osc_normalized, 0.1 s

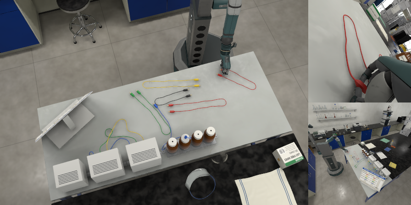R 2 -497 -4, -21 -4 -98, 15 -99 0, 4, tips 18 34 106, 18 61 107, 6 45 65. Base. Camera -471 -1582 1943, 0 41 -91, 100 -5 -3

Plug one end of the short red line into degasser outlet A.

[-0.001, -0.005, 0.003, -0.023, 0.091, 0.100, 0.99, 0.000, 0.000, 0.000, 0.000, 0.000, 0.000, 0.000, 0.000, 0.000, 0.000, 0.000, 0.000]
